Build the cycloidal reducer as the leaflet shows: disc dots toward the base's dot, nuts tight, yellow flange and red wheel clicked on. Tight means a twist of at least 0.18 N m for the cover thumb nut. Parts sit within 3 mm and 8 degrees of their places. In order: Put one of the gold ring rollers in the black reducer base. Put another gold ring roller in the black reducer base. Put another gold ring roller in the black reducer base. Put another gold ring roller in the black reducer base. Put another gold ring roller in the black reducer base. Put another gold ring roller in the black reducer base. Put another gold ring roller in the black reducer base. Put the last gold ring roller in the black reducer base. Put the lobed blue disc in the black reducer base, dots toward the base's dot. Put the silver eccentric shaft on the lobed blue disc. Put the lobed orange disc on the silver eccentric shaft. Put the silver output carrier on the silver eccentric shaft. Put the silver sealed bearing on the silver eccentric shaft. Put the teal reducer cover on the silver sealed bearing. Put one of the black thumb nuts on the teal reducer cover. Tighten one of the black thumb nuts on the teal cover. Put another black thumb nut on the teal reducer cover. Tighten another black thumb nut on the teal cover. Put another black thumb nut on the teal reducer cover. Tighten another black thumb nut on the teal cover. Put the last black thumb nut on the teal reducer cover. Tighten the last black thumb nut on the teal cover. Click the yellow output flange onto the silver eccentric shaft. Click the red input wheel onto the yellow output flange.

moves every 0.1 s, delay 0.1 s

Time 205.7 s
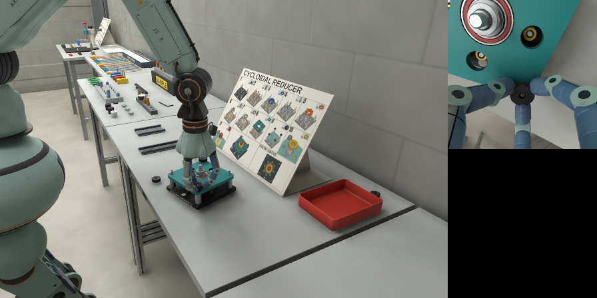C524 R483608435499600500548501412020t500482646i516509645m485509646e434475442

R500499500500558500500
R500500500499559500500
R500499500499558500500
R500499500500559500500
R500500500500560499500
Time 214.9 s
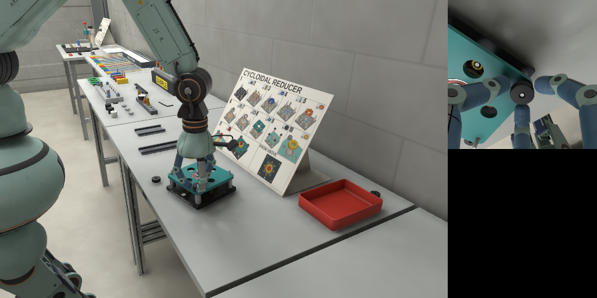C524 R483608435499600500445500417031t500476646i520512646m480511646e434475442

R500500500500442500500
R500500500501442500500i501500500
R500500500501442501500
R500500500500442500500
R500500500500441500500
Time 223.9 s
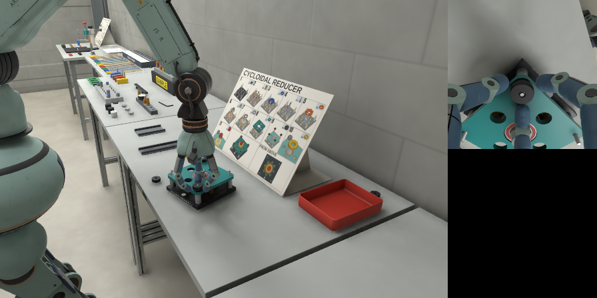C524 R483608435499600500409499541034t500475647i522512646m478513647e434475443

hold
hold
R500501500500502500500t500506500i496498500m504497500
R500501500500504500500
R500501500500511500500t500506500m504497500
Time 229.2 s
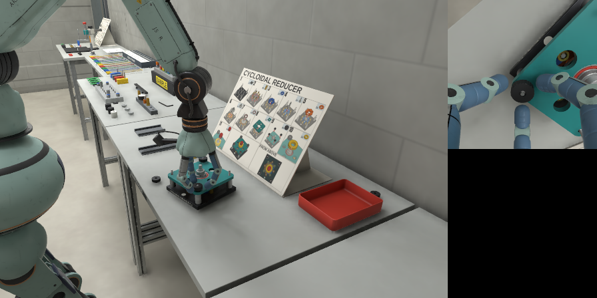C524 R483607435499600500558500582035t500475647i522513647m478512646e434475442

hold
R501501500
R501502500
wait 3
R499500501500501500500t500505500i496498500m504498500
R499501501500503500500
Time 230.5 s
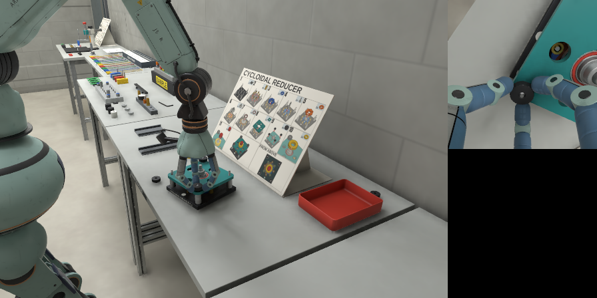C524 R483608435500600500579500561024t500481647i517509647m483511647e434475442

R500500500500552500500t500518490i478488486m521486486
R500499500500553500500t500517491i479489487m520486487
R500499500500553500500t500516492
R500499500500553500500
R500499500500553500500i480490488
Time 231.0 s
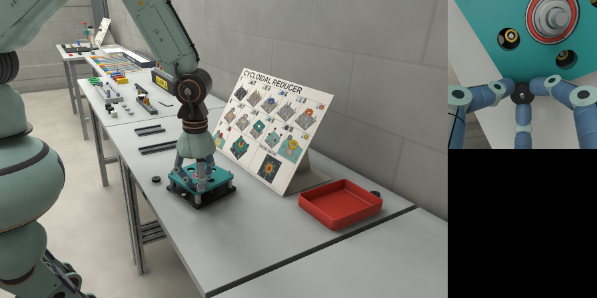C524 R483609435499600500595501469020t500482645i515508645m485510645e434475442

R500499500500553500500
R499499500500553500500
R499499500500552500500
R499499500499552500500t500514494i481492490m516485490
R499499500499547500500t500515492i478492488m517483488
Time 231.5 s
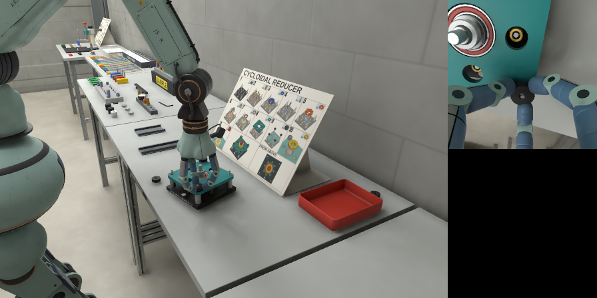C524 R483609435499600501525501403020t500483645i516507645m486512645e434475442

R499499500500540500500t500516492i477494488m516482488
R500499500500533500500
R500499500500526500500i475496487m515481488
R500499500500519500500
R500499500500515500500
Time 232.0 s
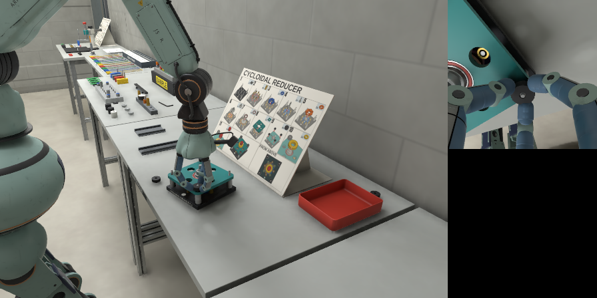C524 R483608435499600501457500410020t500483646i517505645m487512645e434475442

R500499500500512500500i475497487m514480488
R499499500500510500500
Ri474498487m513479488
hold
R500499500500501500500i474499487m513479488
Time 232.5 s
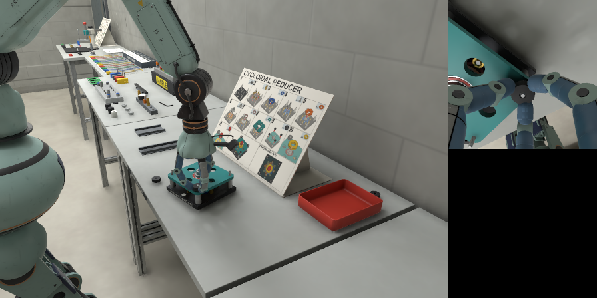C524 R483608435499600501440500420020t500483646i517505645m487512645e434475442

hold
R500499500500503500500
R500499500500511500500
R499499500500519500500
R499499500499521500500t501516492i474498487m514479488
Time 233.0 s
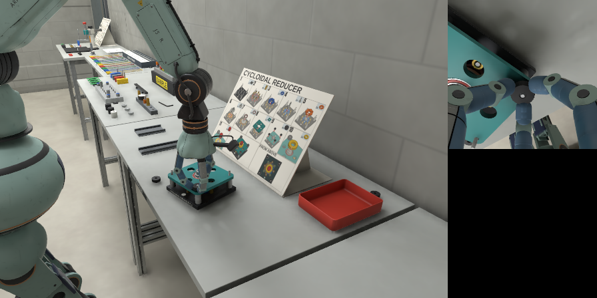C524 R483608435499600501435500424019t500483646i516507645m486510645e434475442

R500499500499517500500
R500499500500510500500
hold
hold
Rt501516492i474499487m513479488
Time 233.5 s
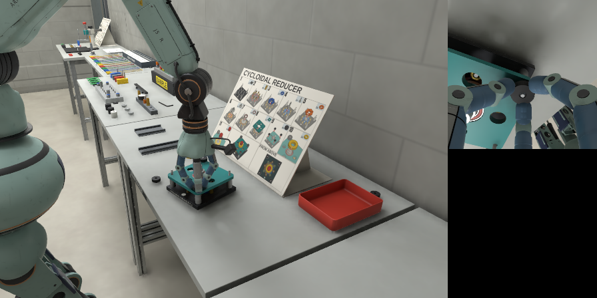C524 R483608435499600500419500442020t500482646i517507645m486510645e434475442

hold
hold
R499499500
hold
Rt501516492i473500487
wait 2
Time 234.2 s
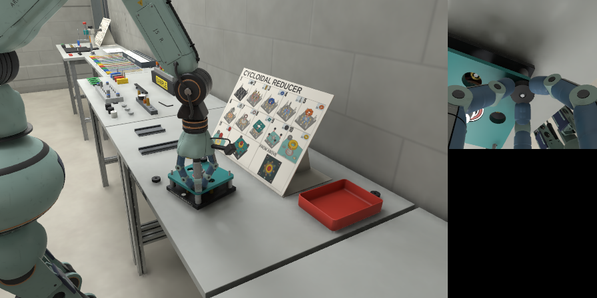C524 R483608435499600500419500441020t500482646i516507645m485509645e434475442

Rt501508497i488497495m509491495
Rt500501500i500499500m501500500
Rt500498500i502500500m498501500
R500498500t500496500i503502500m496502500
R499490501500498500500t500495499i503504499m494502500
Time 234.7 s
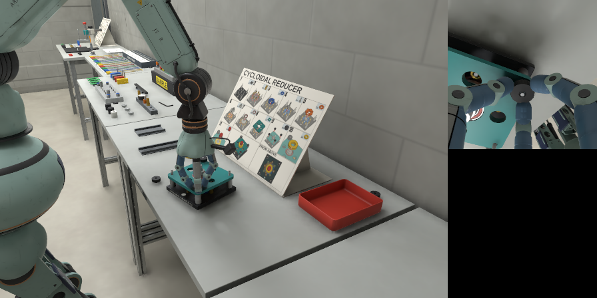C524 R483608435499600500419500442023t500480647i518508646m485511646e434475442

R497482503500493500500t500494500i504505500m494502501
R491479509500480500500t500496500i503503500
R485482516500466500500i502502501
R481490520500457500500
R478498521500452500500
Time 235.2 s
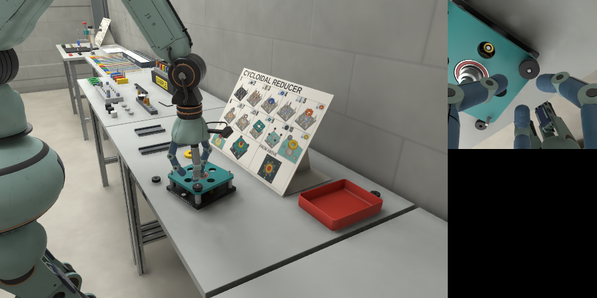C524 R479600439500600500439500421035t500474646i522512646m478512646e428468445

R478503522500450501500
R479504522500451501500
R478505522501451500500
R478505522501452500500
R478505522500451500500
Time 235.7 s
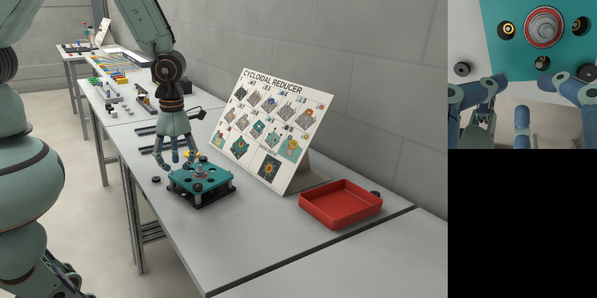C524 R467601451500600500527500404036t500474646i523513647m478512647e423464452

R479506522500451500500
R478507522500451501500
R478509522500451501500
R480516520501455500500
R483523517501462500500
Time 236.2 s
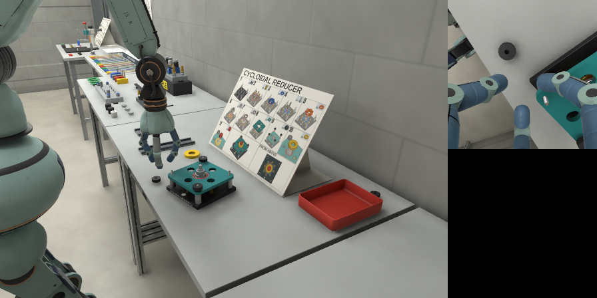C524 R455605463500600500593500464036t500474646i523513647m478512647e420463459

R489523510500476500500
R496519504500489500500
R499511501
hold
R500499500500500500500
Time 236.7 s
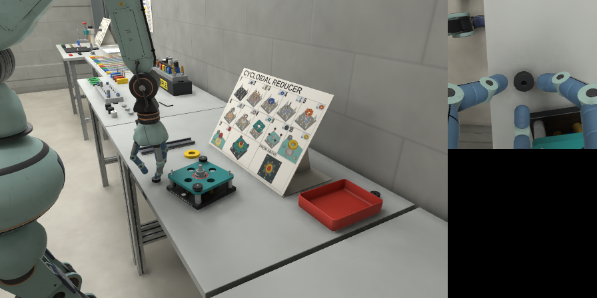C524 R449615467500600500600500504036t500474646i523513647m478512647e426469464

hold
R500500500
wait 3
R500501501
hold
hold
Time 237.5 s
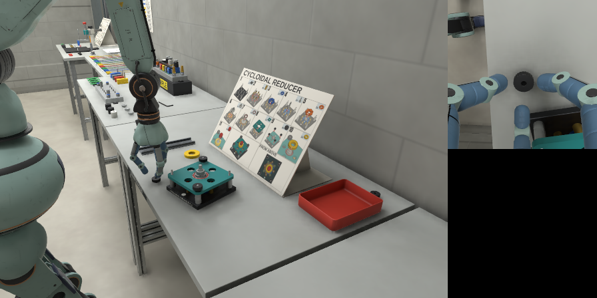C524 R449615468500600500600500504036t500474646i523513647m478512647e426469464

hold
R501506499
R502512498
R502514499
R501512500
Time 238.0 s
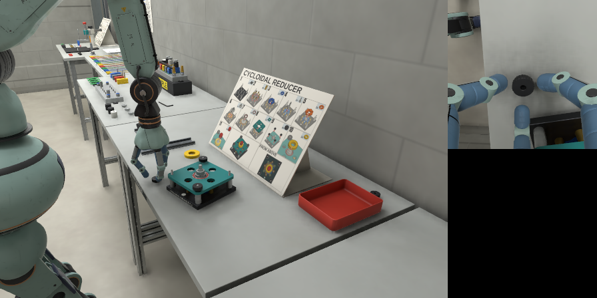C524 R450618467500600500600500504036t500474646i523513647m478512647e428472465

R499508500
hold
hold
hold
Rt500504500i496498500m504498500
hold
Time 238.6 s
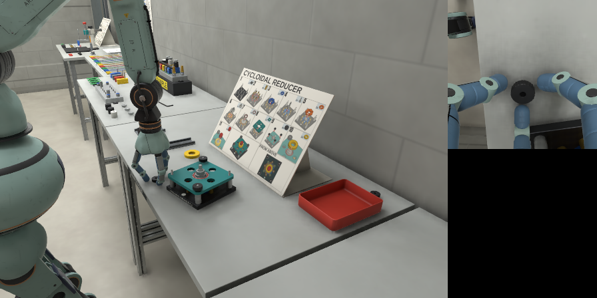C524 R450621467500600500600500504036t500474646i523513647m478512647e431474465

Rt500504500i495498500m505498500
Rt500504500i495497500m505498500
Rt500504500
Rt500501500i499499499m501499499
Rt500505498i492495496m508495496
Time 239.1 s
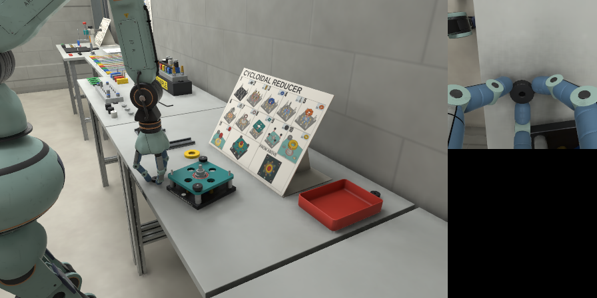C524 R450621467500600500600500504024t500480647i517510647m483510647e431474465

Rt500511494i484491491m516491491
Rt500515492i480489488m520489488
Ri482490489m518490489
R501495499500497500500
R502486499500492500500t500513494i483489490m518490489
